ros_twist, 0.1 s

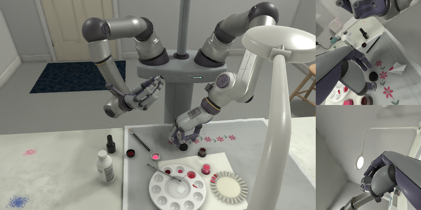R 515 -115 972, -21 74 64, 98 17 13, 22, tips 18 30 137, 24 68 138, 6 69 138, -11 27 70. L 595 -8 785, 0 0 -100, -29 96 1, 44, tips 16 -21 136, 25 -82 138, 6 -82 138, -11 -30 88. Camera 1174 -88 1372, -80 -3 -60, -4 100 1

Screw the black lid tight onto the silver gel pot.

right_twist: {linear: {x: 0.000, y: 0.000, z: 0.000}, angular: {x: 0.00, y: 0.00, z: 0.00}}
right_gripper: {position: 0.007}
right_thumb: {thumb_x: 0.000, thumb_y: 0.000, thumb_z: 0.000}
right_index: {index_x: 0.000, index_y: 0.000, index_z: 0.000}
right_middle: {middle_x: 0.000, middle_y: 0.000, middle_z: 0.000}
right_ring: {ring_x: 0.000, ring_y: 0.000, ring_z: 0.000}
left_twist: {linear: {x: 0.007, y: -0.008, z: -0.060}, angular: {x: 0.00, y: 0.00, z: 0.00}}
left_gripper: {position: 0.044}
left_thumb: {thumb_x: 0.000, thumb_y: 0.000, thumb_z: 0.000}
left_index: {index_x: 0.000, index_y: 0.000, index_z: 0.000}
left_middle: {middle_x: 0.000, middle_y: 0.000, middle_z: 0.000}
left_ring: {ring_x: 0.000, ring_y: 0.000, ring_z: 0.000}
